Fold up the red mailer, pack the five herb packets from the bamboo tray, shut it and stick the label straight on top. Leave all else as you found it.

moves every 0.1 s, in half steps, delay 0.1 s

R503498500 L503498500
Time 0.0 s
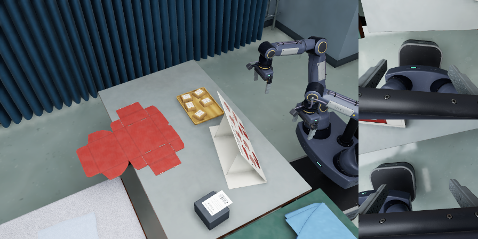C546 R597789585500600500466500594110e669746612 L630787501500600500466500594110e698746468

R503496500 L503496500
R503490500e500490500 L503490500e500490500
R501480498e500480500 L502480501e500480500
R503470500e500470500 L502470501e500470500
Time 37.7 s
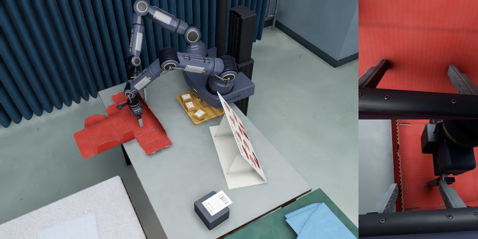C546 R419822601507581442414475455075e430724691 L419839578501600500453500588109e475727570

R466548485
R483538492504502501500
R490532497
hold
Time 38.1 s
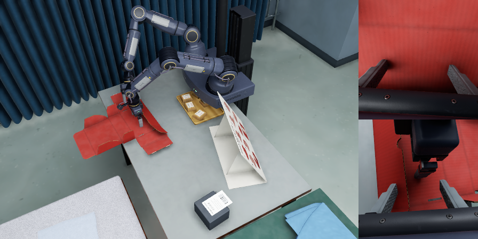C546 R411828599507582443413478457076e427730688 L419839578498600499454500589109e475726570

hold
R496522499
R496522499500500507500
R497520500
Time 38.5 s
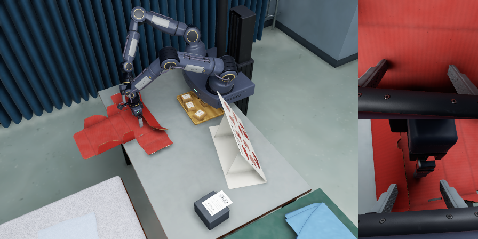C546 R411829599507582443412478457076e427730688 L419839578498600499454500589109e475726571

hold
hold
hold
hold
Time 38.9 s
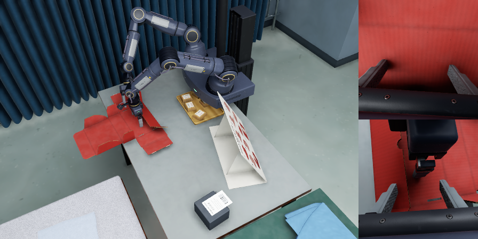C546 R410829598507582443412478457075e427730688 L419839578498600499454500589109e475726571

hold
hold
hold
hold
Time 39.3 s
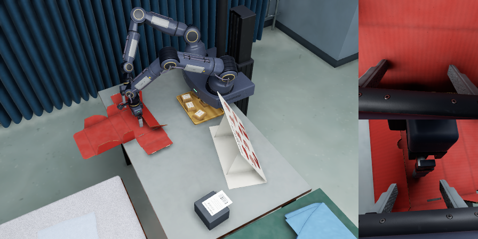C546 R410829598506582443412477457075e427730688 L419839578498600499454500589109e476726571

hold
hold
hold
hold
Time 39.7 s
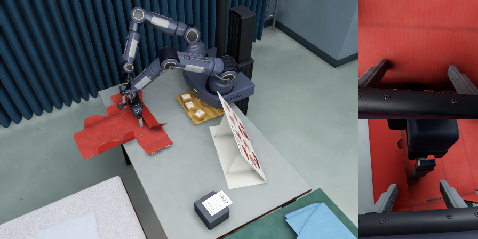C546 R410830598506582443413477458075e427730688 L419839578498600499454500589109e476726571

hold
hold
hold
hold
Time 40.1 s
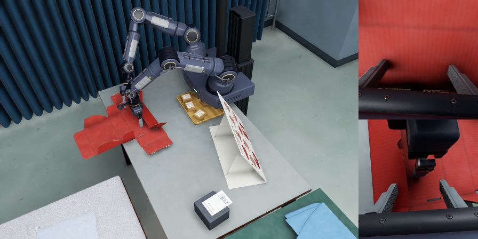C546 R410830598506582443413476458075e427730688 L419839578498600499454500589109e476726571

hold
R495494506500492503500e500498503 L512524501
R487480510500486503500 L506524502
R481486506500490503500
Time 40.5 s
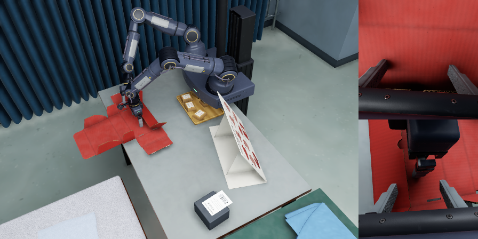C546 R410828599508582443414476455076e427730689 L419839578499600499454500589109e475726570

R482504497
R486516492500498503500
R486520492
R486522495
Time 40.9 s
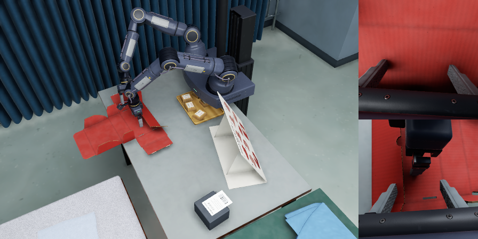C546 R408828599510582444416478451077e426733688 L419839578499600499454500589109e475726570

R488524496
hold
hold
hold
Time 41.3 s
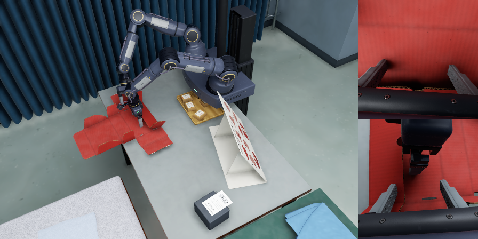C546 R407830599511582444416478451077e425734688 L419839578499600499454500589109e475726570

hold
hold
hold
R505492506 L506522502
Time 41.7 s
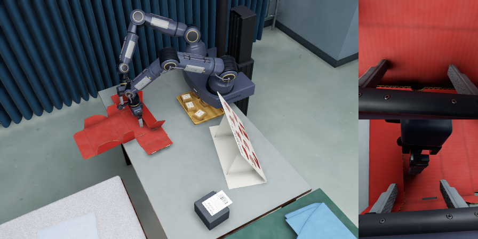C546 R407830598511583445415479451076e425734687 L419839578499600499454500589109e475726570

R519472514 L506520502
R534460518497500508500
R546460519498500506460
R559464511500500507460
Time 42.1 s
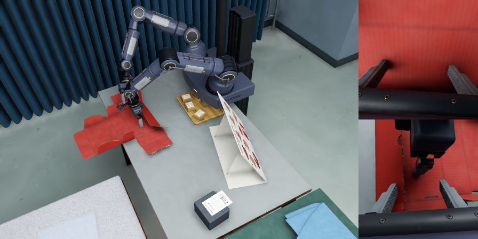C546 R412824601508582444416475452076e429725691 L419839578500600499454500589109e475726570

R567466507501500508460
R565458523510502503500
R559454551524502495500 L506518502
R563480594533502489460
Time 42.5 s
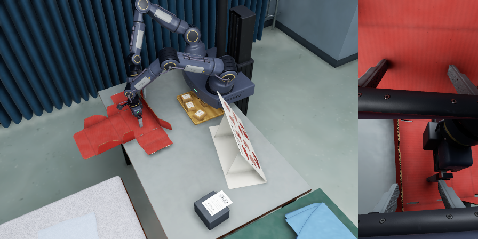C546 R424816605505585448416475452056e439709690 L419839578500600499454500589109e475726570

R564514622538502486460
R542542608535504486465
R513560570528504489500
R497584530518500493500
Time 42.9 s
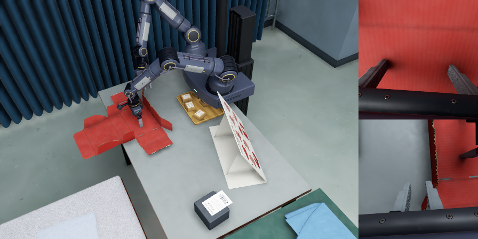C546 R435820626512594469413495450011e443704690 L419839578499600499454500589109e475726570

R491594508
R472572504503500500500
R451530506
R434502501
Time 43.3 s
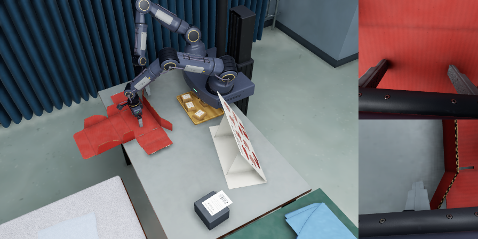C546 R432835629515596474413500450000e436713685 L419839578500600500454500589109e475726570

R430492488498500499500
R437490471492500494500
R451490456484500491500
R467490441478500489500
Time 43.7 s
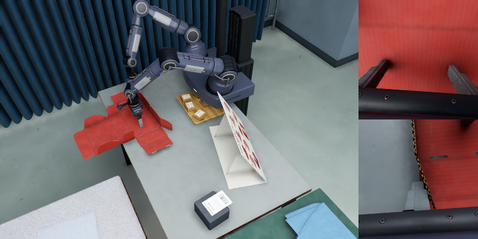C546 R418835627516595472413500450000e432720688 L419839578499600499454500589109e475726570

R482490430478500489500
R503492432481500489500
R518496439483500490500
R530498450488500493500
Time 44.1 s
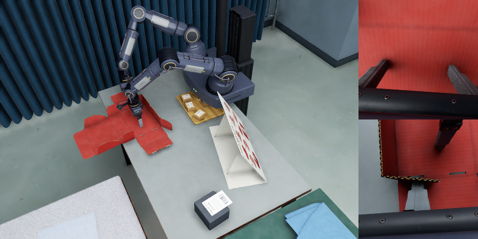C546 R413833613524588459414500450000e427730690 L419839578499600499454500589109e475726570

R537500460
R547502470
R546504482
R529502491
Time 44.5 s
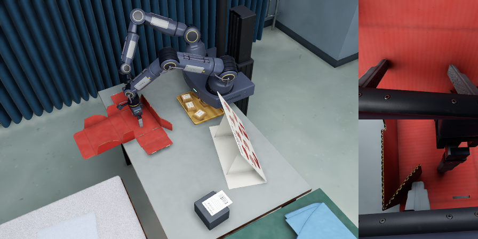C546 R421833604527585454414500450000e426731686 L419839578499600499454500589109e475726570

hold
hold
hold
R466498515
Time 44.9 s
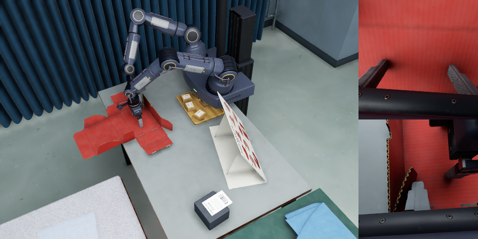C546 R424833603527585454414500450000e426731685 L419839578499600499454500589109e475726570

R437496531
R437496551
R461496556501504498540
R475488541508524493500
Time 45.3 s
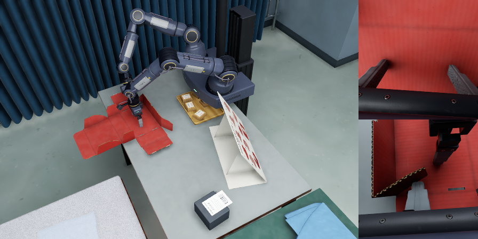C546 R413833611527585454413500450000e426733693 L419839578499600499454500589109e475726570

R482482517515544486500
R487476500519552484500
R489476502520554483500
R489476502520556483500
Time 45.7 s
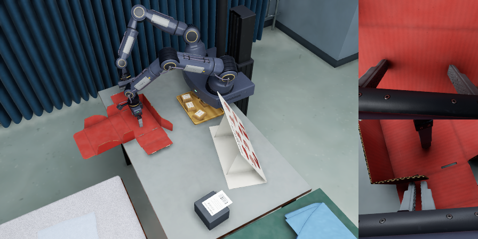C546 R409829615521587456403513480024e429724689 L419839578499600499454500589109e475726570

R489476502520554483500
R489476502519554481500
R488476503519554481500 L504516501497502498500
R489476504521556481500 L497506500497496498500
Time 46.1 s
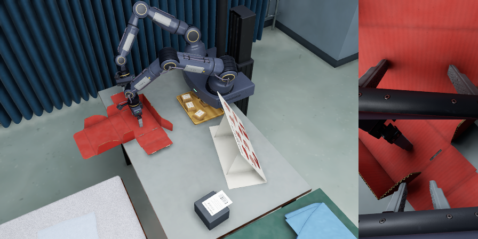C546 R407825615517590460405525517040e432718684 L419839578499600499454500589109e475726570

R490476503520554483500 L492496494497488498500
R487476500520554483500 L503490472
R484474498520554483500 L522488457
R480476487522554487500 L523500465
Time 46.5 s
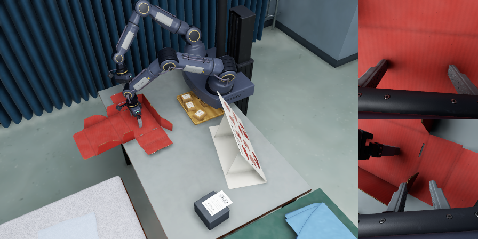C546 R403819616515594468428532561040e438711675 L419838575501600499450502586110e476725569

R469478472526550492500 L512512487500498500500
R444486441529532501500 L504512498
R425492417527512510500
R425498412524502515500 L501506498
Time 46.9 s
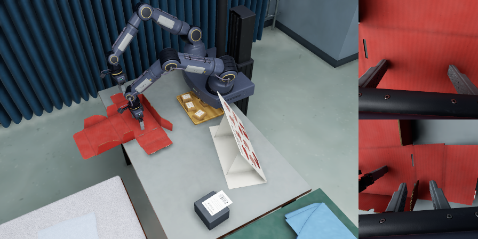C546 R394815608510598482450520584040e439716656 L421839572500600499449501586109e477725567

R434500424521500515500
R445508437518500513500
R461538451513500510500
R477566471508498506500
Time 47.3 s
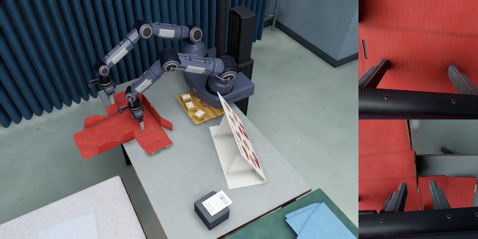C546 R380816592501600497450503586040e438735639 L421839572500600500449500586109e477725567

R490564490
R496546499500500503460 L501506498
R500522500 L501516498
L501522498
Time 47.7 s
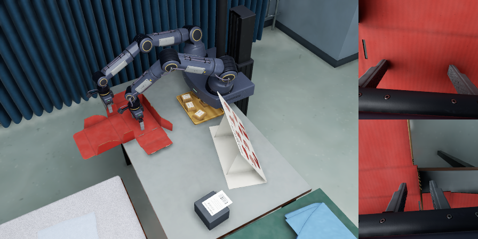C546 R378827590500600500449500586040e437744636 L421839572500600500450500586109e477725567

L501524498
hold
hold
hold
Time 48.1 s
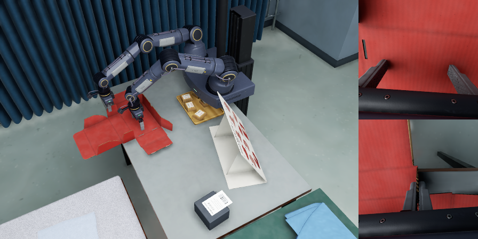C546 R378828590499600500449500586003e437745636 L421839572500600500450500586109e477726567

hold
R503494502493500510500
R508490506486500522500
R514486511482500531500 L500526497
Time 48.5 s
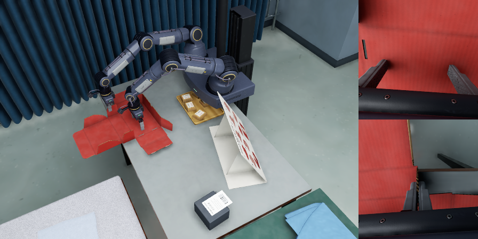C546 R379827590492600495450500586002e438735638 L421839572500600500450500586109e477726567

R518484513481500533500 L498528496
R520486513479500535500 L496528495
R524488515481500533500
R525490516481500533500
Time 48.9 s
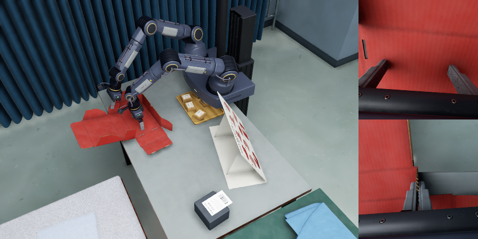C546 R382824592464591479450500586002e447717640 L421839571501600500450500586109e476726567

R528492516479500532500
R531496518486498522500
R533500519494500511500
R538506523500500503500
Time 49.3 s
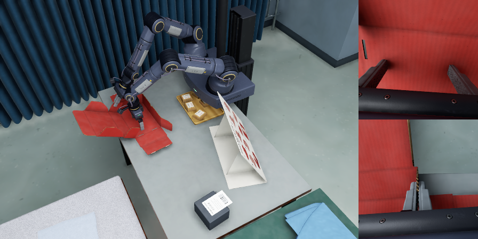C546 R386823595446578468449500586003e456713635 L420839572501600500450500587109e476726567

R541514523
R541522523
R541528523
R539534521
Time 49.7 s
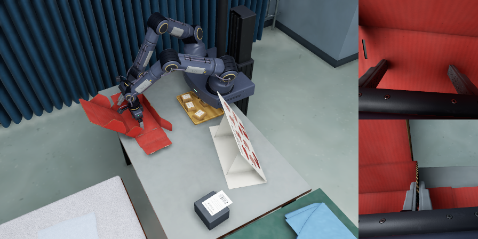C546 R392824598443575467450500587002e462712630 L420839572501600500450500587109e476726567

R536538519
R530538517
R523538512
R517534510
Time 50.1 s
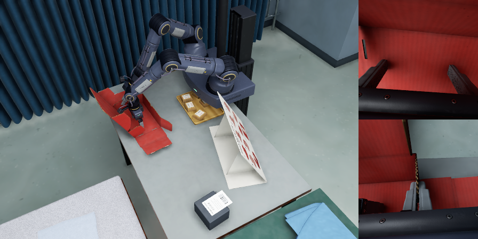C546 R396826601443575467450500586003e463713628 L420839572500600500450500587109e476727567

hold
R508526503
hold
hold
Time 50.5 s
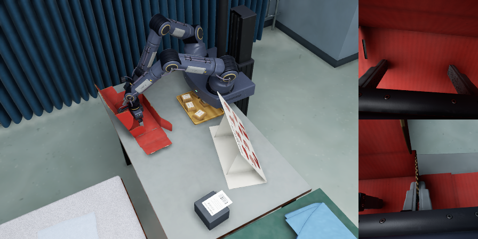C546 R397827601443576467450500586002e463713628 L420839572500600500450500587109e476727567

R504526501
R504530501 L501522496496498499460
L504494498496498499460
L515460504497498498460
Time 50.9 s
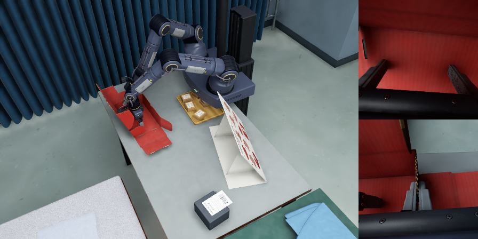C546 R397828602443576467450500587003e463713628 L421839571500600499450501587110e477726567

L539422514
L567404524500500500460
L586416519505500504460
L597428507511500506460
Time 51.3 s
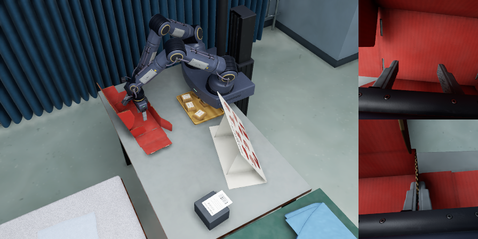C546 R397828602444576468450500586002e463713628 L431823574500600499450501586069e484713568

L606456489520500510460
L612480473528502516460
L618490465533502519466
L609498467531502518500
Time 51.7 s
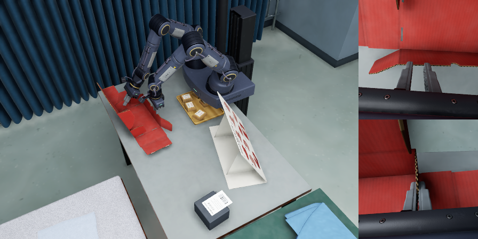C546 R397828602444576468450500587002e463713628 L456815570489598517451479585005e511697552

L588528478520502510500
L559564491508500503500
L526592499
L505598494
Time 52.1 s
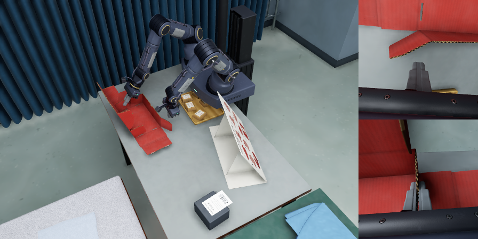C546 R397828601444576468450500587002e463713628 L470827566484595526453469583000e516703540

L490568473
L481530451
L467504441
L454494441502500501500
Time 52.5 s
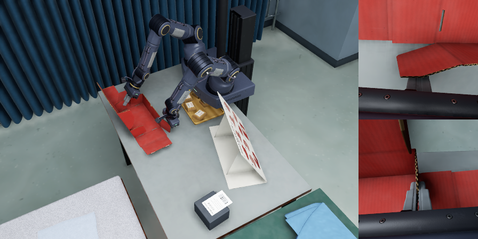C546 R397828601444576468450500587002e463713628 L465836557484595526453469583000e512712534

L442490457511500506500
L433488476519500511500
L427488501522500514500e512556457
L428490524524500515500e501556466
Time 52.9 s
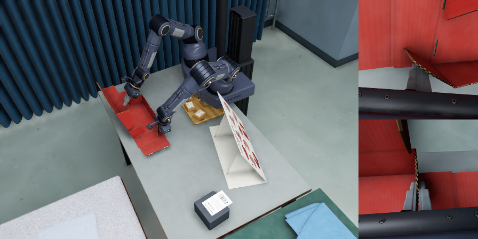C546 R397828601444576468450500587002e463713628 L452834552479590537455457579000e515721527

L439492539522500514500e496550475
L453496547519500514500e497542480
L472500554513500510500
L487502558
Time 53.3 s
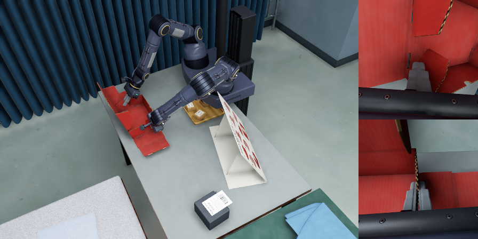C546 R397828601444576468450500587002e463713628 L442833560472583549459444572000e514728523

L500504557
L509504552
L510504530
L506500512
